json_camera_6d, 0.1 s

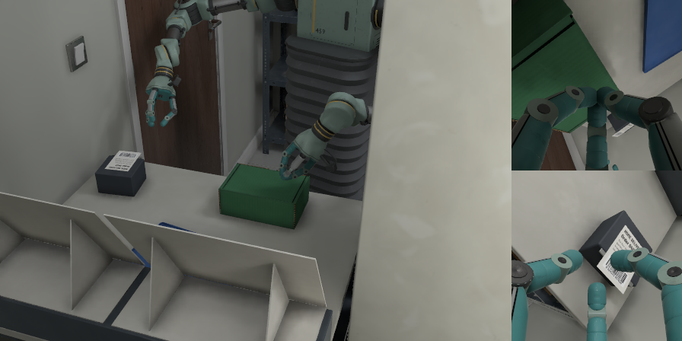R -319 -159 1909, -10 94 -32, -97 -17 -18, 29, tips 0 -23 147, 19 11 146, -19 11 146. L 83 10 1643, -58 70 41, -26 32 -91, 0, tips 0 8 147, 6 -4 147, -7 -4 147. Base. Camera 1051, -1 -84 -54
{"right": {"position": [-0.319, -0.159, 1.909], "rotation": [0.223, -0.295, -0.929, -0.969, -0.167, -0.180], "gripper": 0.029, "thumb": [0.000, -0.023, 0.147], "index": [0.019, 0.011, 0.146], "middle": [-0.019, 0.011, 0.146]}, "left": {"position": [0.083, 0.010, 1.643], "rotation": [0.772, 0.636, 0.001, -0.263, 0.320, -0.910], "gripper": 0.000, "thumb": [0.000, 0.008, 0.147], "index": [0.006, -0.004, 0.147], "middle": [-0.007, -0.004, 0.147]}, "base": [0.000, 0.000, 0.000]}

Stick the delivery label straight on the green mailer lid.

{"right": {"position": [-0.348, -0.166, 1.921], "rotation": [0.047, -0.415, -0.909, -0.996, -0.093, -0.009], "gripper": 0.029, "thumb": [0.000, -0.023, 0.147], "index": [0.019, 0.012, 0.147], "middle": [-0.020, 0.012, 0.147]}, "left": {"position": [0.084, 0.010, 1.643], "rotation": [0.772, 0.636, 0.000, -0.264, 0.320, -0.910], "gripper": 0.000, "thumb": [0.000, 0.004, 0.145], "index": [0.001, -0.002, 0.145], "middle": [-0.002, -0.001, 0.144]}, "base": [0.000, 0.000, 0.000]}
